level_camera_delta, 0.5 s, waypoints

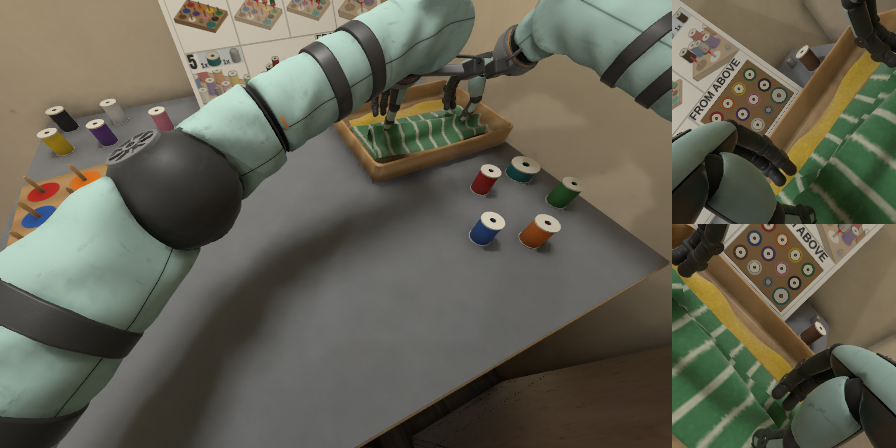R 230 263 469, -1 100 3, -34 -3 94, 28, tips 13 19 104, 18 60 105, 3 60 105. L 86 255 433, -1 100 7, 17 7 -98, 29, tips 13 -19 105, 18 -60 106, 3 -60 106. Base. Head 0 28. Camera 314, 0 80 60, 100 0 0

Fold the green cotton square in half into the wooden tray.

R499528499499500500501t500499500i500500500m500501501 L499500504500500500501t500500500i500499500m500500499 B500500500
